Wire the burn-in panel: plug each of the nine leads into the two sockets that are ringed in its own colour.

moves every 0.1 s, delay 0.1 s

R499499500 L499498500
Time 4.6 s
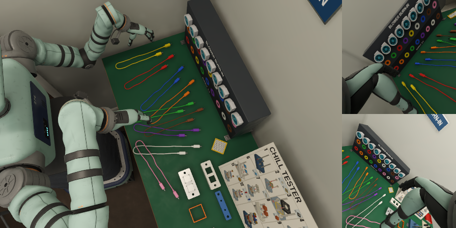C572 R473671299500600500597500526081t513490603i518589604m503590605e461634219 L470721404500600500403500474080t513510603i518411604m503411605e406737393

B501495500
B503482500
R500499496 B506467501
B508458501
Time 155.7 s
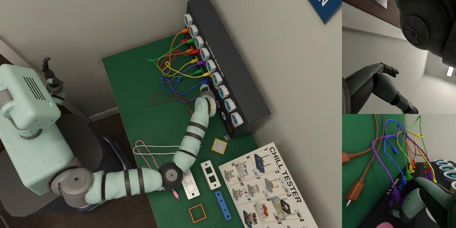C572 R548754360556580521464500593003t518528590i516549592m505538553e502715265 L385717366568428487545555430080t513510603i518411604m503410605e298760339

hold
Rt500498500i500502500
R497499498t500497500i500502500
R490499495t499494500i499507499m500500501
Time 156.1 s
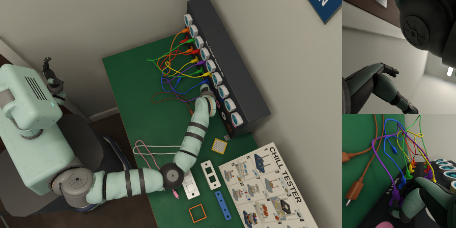C572 R549754360556580521464500593006t518526590i516550592m505538553e502715264 L385717366568428487545555430080t513510603i518411604m503410605e298760339

R484500492t497503500i500499499m500499510
R484503492t497505500i500499499
R488505494t498505500i499500500m500499508e500499493
R494504498t499503500
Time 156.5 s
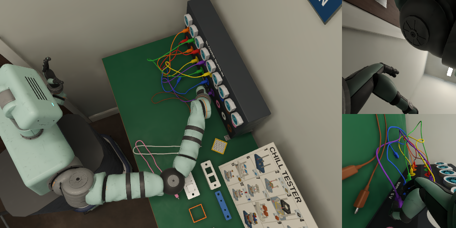C572 R543756357556580521464500593004t515527591i515552591m505537561e503715258 L385717366568428487545555430080t513510603i518411604m503410605e298759338

R498501499
R499500499
Rt500503500
hold
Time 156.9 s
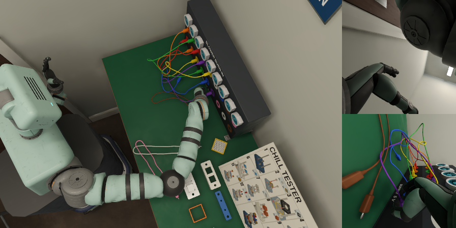C572 R542757357556580521464500593004t515529591i515554592m505536563e503715258 L385717366568428487545555430080t513510603i518411604m503410605e298759338

Rt500503500
Rt500503500
hold
R501498501t500503500
R503498501
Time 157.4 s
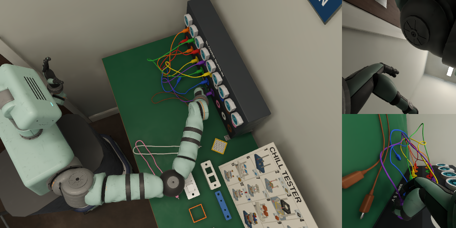C572 R542757357556580521464500593000t515532591i515554592m505536563e503715258 L385717366568428487545555430080t513510603i518411604m503410605e298759338

R505498501t499502500
R506499501t498502500
R507499501t497502500
R508499501
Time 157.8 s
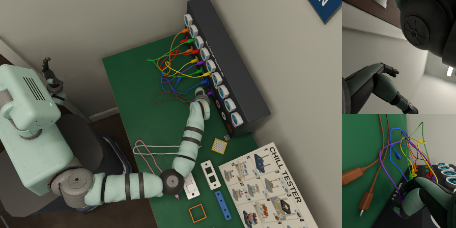C572 R544757357556580521464500593000t518535590i514554592m505536563e502715259 L385717366568428487545555430080t513510603i518411604m503410605e298759339

R509500502t496500499i501495498m500500499
R510500502t497508494i503486493m500500498
Rt497515489i504479487m500500497
Rt497516489i504479487m500500497
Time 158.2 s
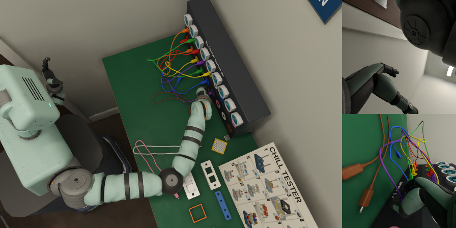C572 R545757357556580522464500593000t522537588i515554591m505536562e502716261 L384717366568428487545555430080t513510603i518411604m503410605e298760339

Ri503482489m500500497
Rt496513491m500500498
Rt496512493i503486493m500500498
R507497498t495508497m500500498
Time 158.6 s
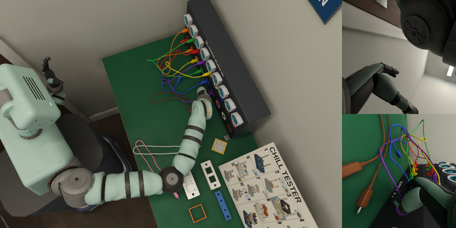C572 R545757358556580521464500593000t523547581i516545587m505536557e502716261 L385717366568428487545555430080t513510603i518411604m503410605e298760339

R508497499t496506499i503487493m500500498
R510497499t495506499i503486492m500500498
R511497500t495507498i503485491
R511497500i503485490m500501499
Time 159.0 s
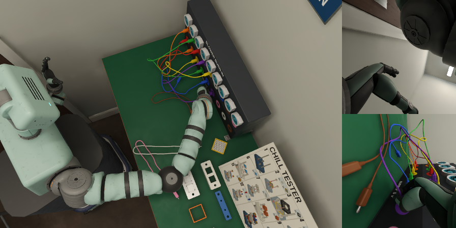C572 R546757358556580522463501593000t524551581i516543589m505537554e502716262 L384717366568428487545555430080t513510603i518411604m503410605e298760339

R512497500t495507497i504484489m500501499
hold
R511497499t495507496i504483488
hold
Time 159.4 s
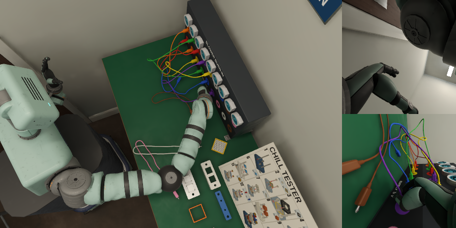C572 R546757358556580522463501593000t525552582i516543590m505538553e502716262 L384717366568428487545555430080t513510603i518411604m503410605e298760339

hold
R506497498t495504497i503486489m500500501
R501498498t495491505i501497497m500500503
R501498499t491476509i498511501m500499508
